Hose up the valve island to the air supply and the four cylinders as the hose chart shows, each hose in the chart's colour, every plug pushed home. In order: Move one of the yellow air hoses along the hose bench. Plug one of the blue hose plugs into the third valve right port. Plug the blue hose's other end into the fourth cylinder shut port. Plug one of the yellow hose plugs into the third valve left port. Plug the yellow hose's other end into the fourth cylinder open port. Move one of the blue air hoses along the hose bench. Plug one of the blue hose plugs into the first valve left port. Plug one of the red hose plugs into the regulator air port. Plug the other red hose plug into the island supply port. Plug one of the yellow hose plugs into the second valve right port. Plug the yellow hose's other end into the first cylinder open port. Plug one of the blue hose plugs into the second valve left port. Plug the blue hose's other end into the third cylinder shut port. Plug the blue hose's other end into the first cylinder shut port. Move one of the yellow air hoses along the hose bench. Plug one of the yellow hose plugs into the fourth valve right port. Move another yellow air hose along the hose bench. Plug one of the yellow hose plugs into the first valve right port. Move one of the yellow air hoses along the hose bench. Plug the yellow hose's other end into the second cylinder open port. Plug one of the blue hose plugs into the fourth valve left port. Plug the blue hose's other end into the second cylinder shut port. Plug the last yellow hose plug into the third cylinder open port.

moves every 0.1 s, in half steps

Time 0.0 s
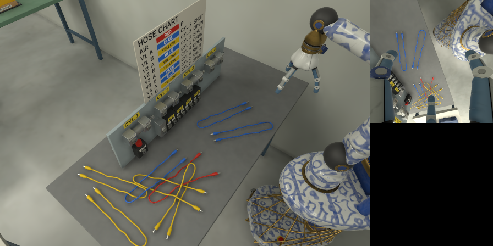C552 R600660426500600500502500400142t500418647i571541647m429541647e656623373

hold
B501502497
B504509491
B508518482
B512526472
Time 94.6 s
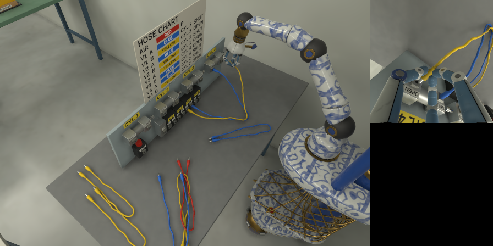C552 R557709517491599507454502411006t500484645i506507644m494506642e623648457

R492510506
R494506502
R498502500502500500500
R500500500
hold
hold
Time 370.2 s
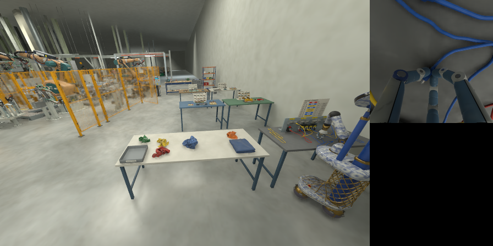C526 R999787662500600500401500488004t500489643i506507644m495509643e973670620

Rt500504498i494496496m506495496
Rt500500499i500501500m499500500
Rt500499499i501501500m499501500
Rt500498500i501501500m499501500
Rt500497500i502501499m499501499
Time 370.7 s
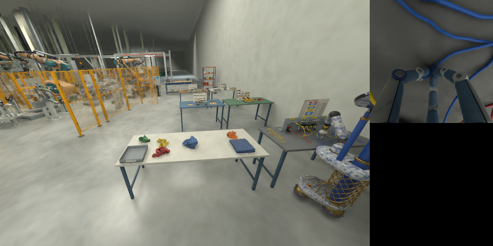C526 R999787662500600500401500488009t500486644i508509645m493510644e973670620

Rt500493501i507503500m493503501
Rt500487502i513505501m488504502
Ri512504502m488503502
Rt500495502i508502502m491501502
Rt500500501
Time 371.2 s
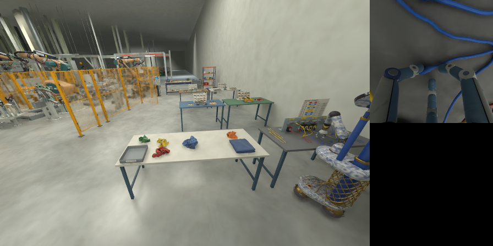C526 R999787662500600500401500488033t500473646i520513646m481513646e973670620

Rm497500501
Ri502500500
R500496500
R500490500
R500482500
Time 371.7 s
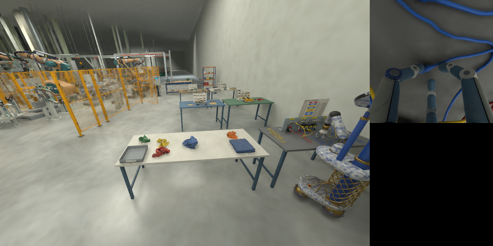C526 R999785662500600500401500488035t500474646i523513646m478513646e973670620

R500478500
R500478500
R500482500
hold
hold
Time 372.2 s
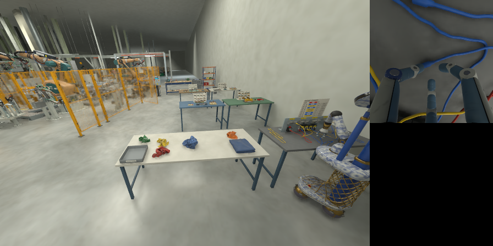C526 R999781662500600500401500488035t500474646i523513646m478513646e973668617

R500500500
hold
R500500500500502500500
R500500500500506500500
R502500501500514500500
R502502501500526500500e488508508
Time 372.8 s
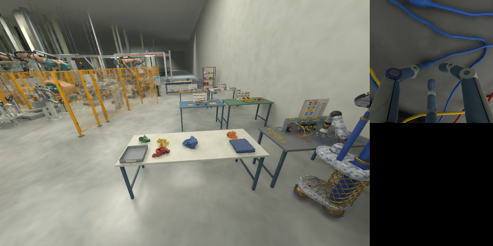C526 R999781662500600500400500494035t500474646i523513646m478513646e972668617

R503502503500538500500
R504502501500550500500
R506502502500556500500
R505502504500552500500e481514515
R504500501500542500500
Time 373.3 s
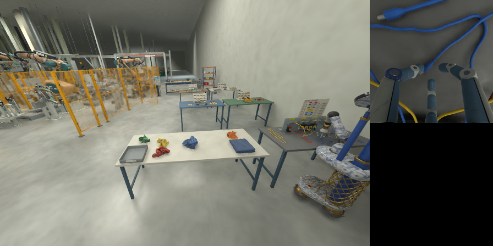C526 R999782663500600501408500538035t500474646i523513646m478513646e968671620

R503500500500530500500
R502500501500520500500
hold
hold
R501500498
hold
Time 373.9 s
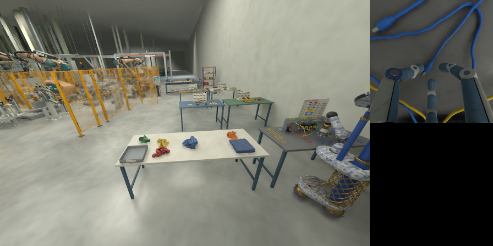C526 R999782663500600501415500552035t500474646i523513646m478513646e967672621

hold
hold
R500508500
R500518500500502500500
R502526501
R500528500
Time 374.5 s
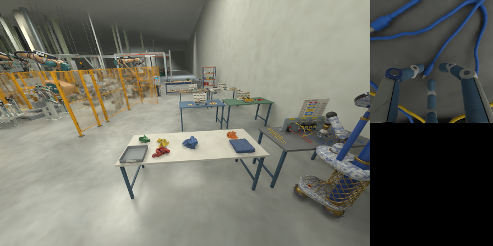C526 R999786663500600500415500553035t500474646i523513646m478513646e968674623

R500522500
R500514500
R500508500t500499500
Ri500500501m499500501
Rt500499501
Rt500501500i498499500m502498500
Rt500507498i491495497m509494497
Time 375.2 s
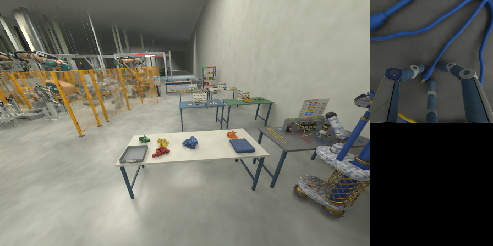C526 R999788663500600501415500553034t500475646i522513646m479512646e968675625

Rt500515494i481490491m519489491
Rt500522489i474485484m526485483
Rt500518491i479488486m521487485
Rt500518491i486490491m513489491
Ri488490492m511488492
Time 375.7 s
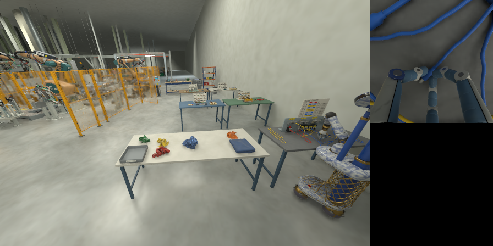C526 R999789663500600500415500553007t500484643i508506640m495507640e968675625

Rt500518491i488489492m510488492
Rm510487491
Ri487488490
hold
R500504500
R500506500t500519490i488487490m509486491
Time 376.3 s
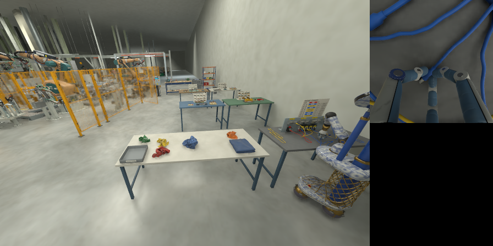C526 R999789663500600501415500553006t500484643i507506641m495506641e968675625

R500508500
hold
R497510500499500502500
Rt500518490i489487490m508485491
hold
hold
R500510500i489487491m507485492
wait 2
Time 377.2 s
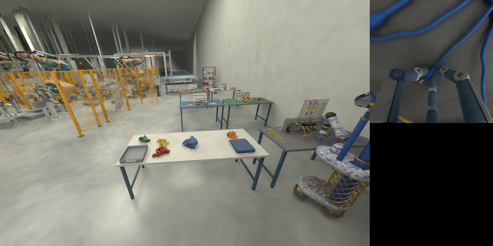C526 R999789663501600500415501553006t500484643i508506641m494506641e968675626

R498502499
R498494499i490486491m506484493e494500498
R500484500
R500476500t500523486i491487491
R500472500
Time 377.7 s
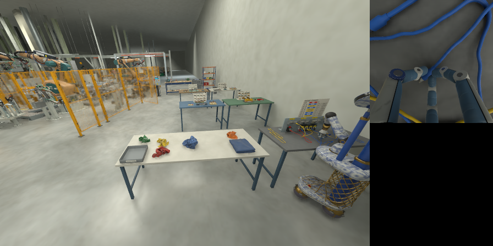C526 R999786663500600500415500553006t500483644i507505641m494505641e967674624

R499470502t500522487m505484492
R499472502
R500476500i492487491
R501486498
Ri492487492m504484493
